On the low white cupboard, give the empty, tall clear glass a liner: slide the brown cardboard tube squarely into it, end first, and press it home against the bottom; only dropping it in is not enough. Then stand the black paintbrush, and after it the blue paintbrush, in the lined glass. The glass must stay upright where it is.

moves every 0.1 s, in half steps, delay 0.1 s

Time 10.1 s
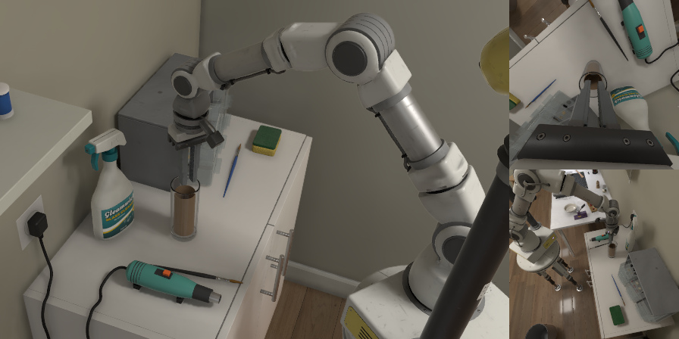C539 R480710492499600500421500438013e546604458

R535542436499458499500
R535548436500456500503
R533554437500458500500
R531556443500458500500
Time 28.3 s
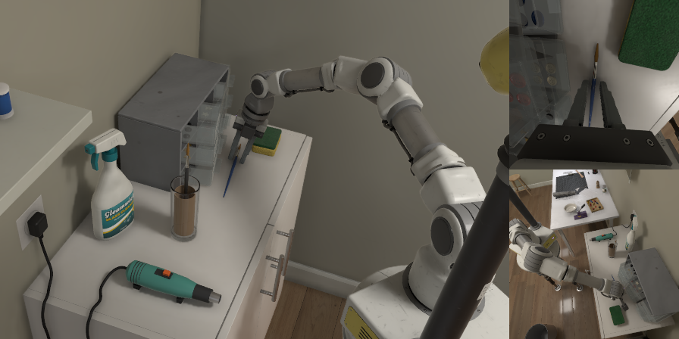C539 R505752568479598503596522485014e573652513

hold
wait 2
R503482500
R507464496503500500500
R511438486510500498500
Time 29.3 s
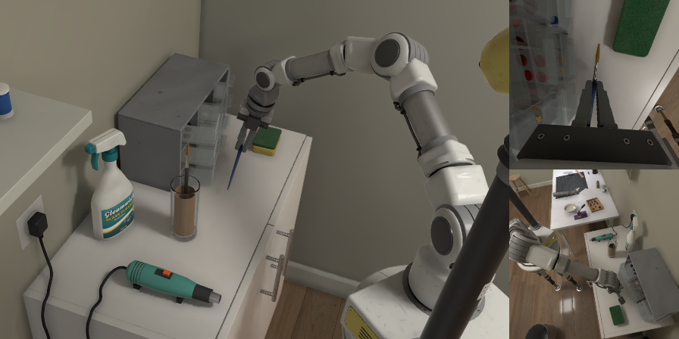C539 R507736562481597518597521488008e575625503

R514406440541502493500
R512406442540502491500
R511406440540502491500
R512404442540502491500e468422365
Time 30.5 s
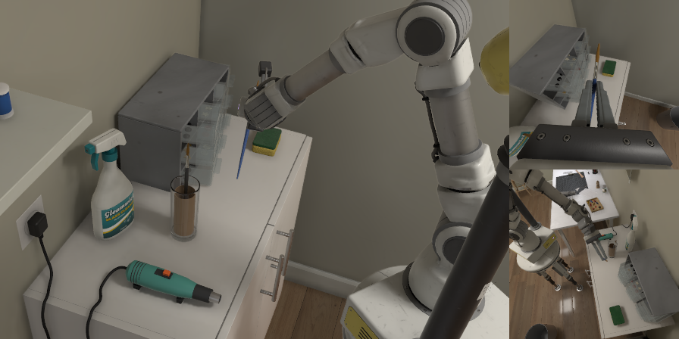C539 R508684526494554584599512499008e564589444

R450456434541502493500
R437466433541502493500
R430470431541502493500
R423478430541502493500
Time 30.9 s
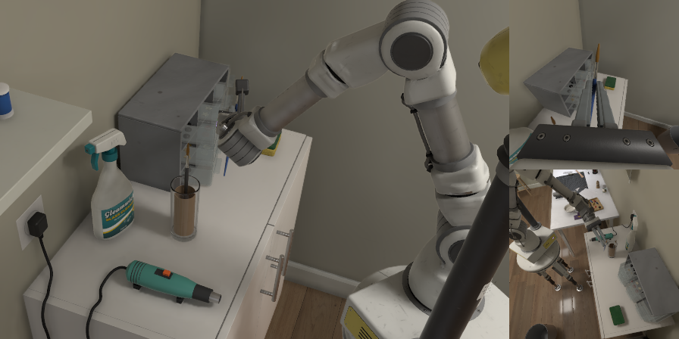C539 R497676513497529596600507501008e552595439

R420482430541502493500
R420486430538502493500
R426488436535500493500
R442490448530500495500
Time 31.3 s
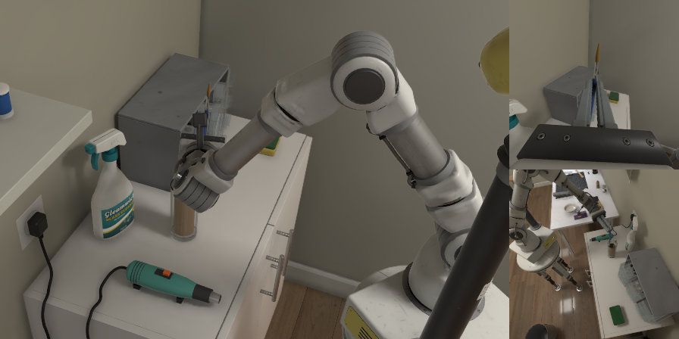C539 R482672499499503600600502500008e536607431

R459492465520500497500
R479494482510500498500
hold
hold
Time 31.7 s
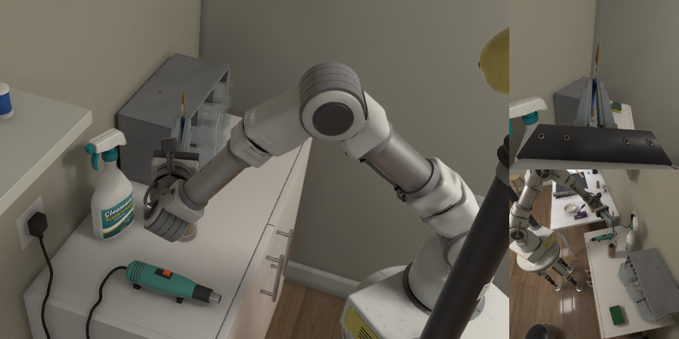C539 R475671493500491600600500500008e531612428

hold
R499516501
R499536501
R500562500
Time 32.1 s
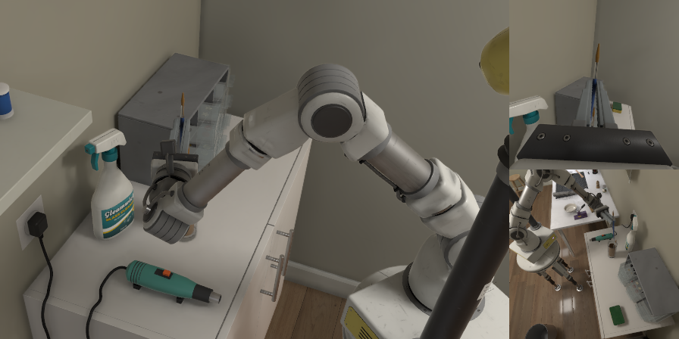C539 R474674493499491600600500501008e530614428

R501582501
R500596500
R500600500
R500600500
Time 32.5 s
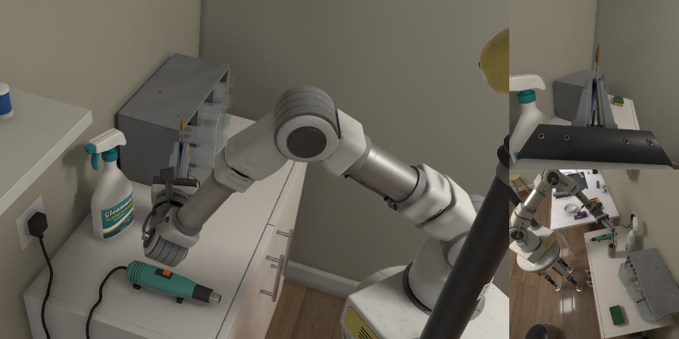C539 R474691493499491600600500501008e522626428

R501598501500500500500
R500582500
R501562499
R501544499
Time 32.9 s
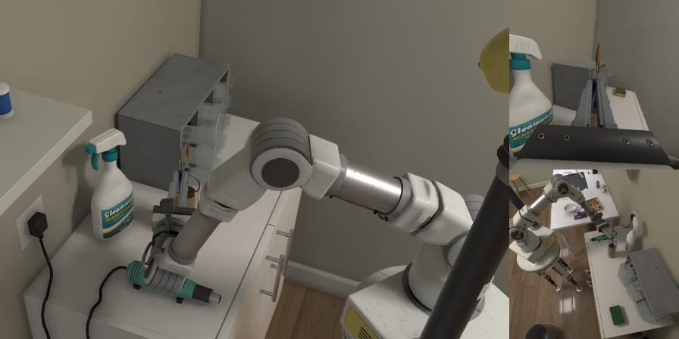C539 R475708493500491600600500500008e516639427

R500530500
R500516500
R500506500500500500514
hold
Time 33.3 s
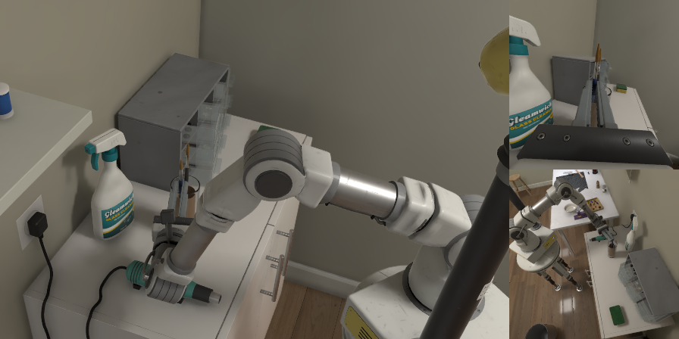C539 R475712493499491600600500501010e515642427

hold
hold
hold
hold
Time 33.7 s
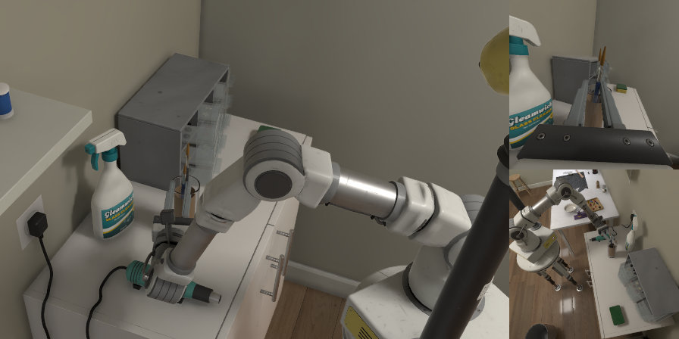C539 R475712493500491600600500500022e515642427

hold
R500502486500500500504
R501502470500500500520
R505496443
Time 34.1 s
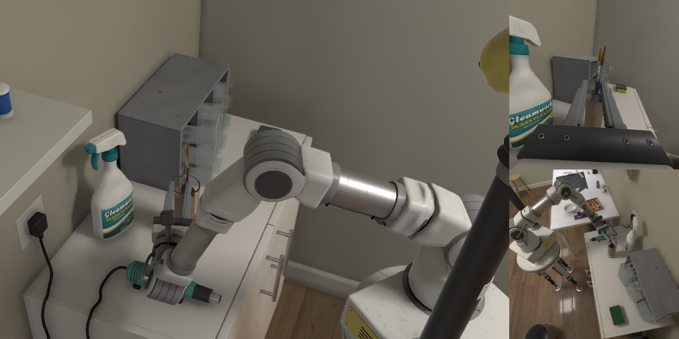C539 R475712490499491600600500501038e515642426

R512486428500500500531e507484470
R520470422e512470470
R525462432500500500524
R524462447
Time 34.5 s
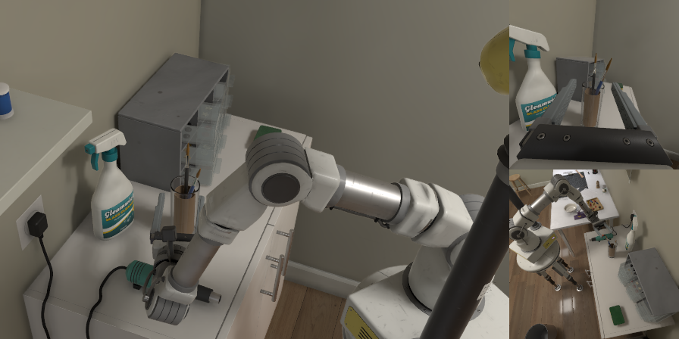C539 R478707476499491600600500501079e517637420

R517472463e514474472
R508486483e510486479
hold
hold
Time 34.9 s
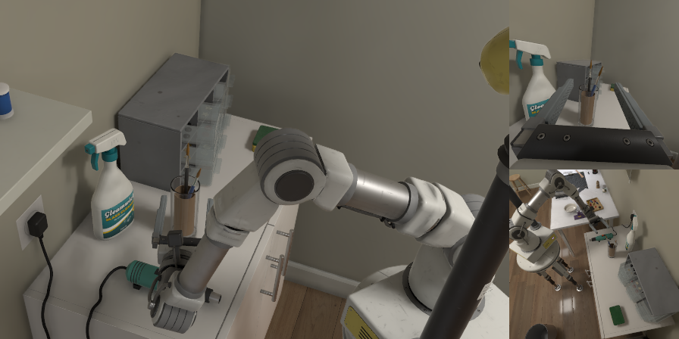C539 R480703471499491600600500501080e519633416

hold
R500500500
hold
hold
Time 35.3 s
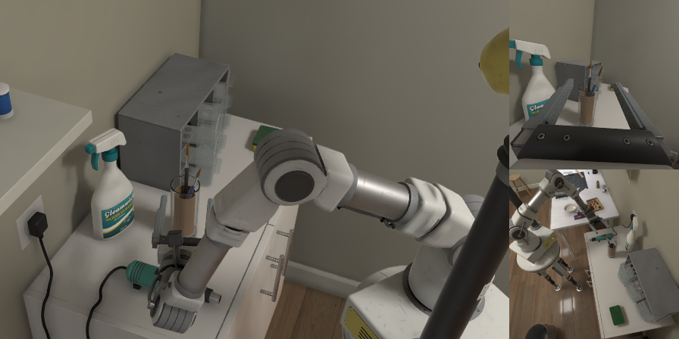C539 R480703471499491600600500501080e519633416

hold
hold
hold
hold
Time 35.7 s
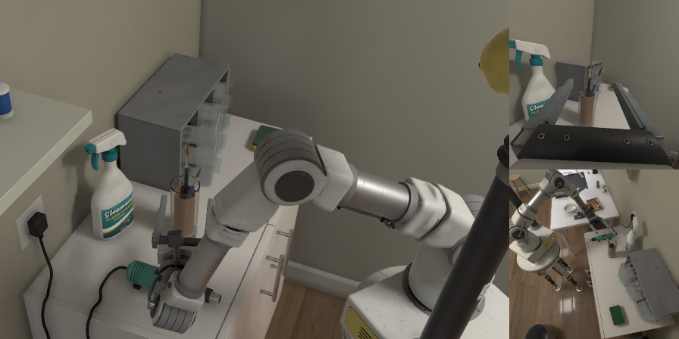C539 R480703471499491600600500501080e519633416

done
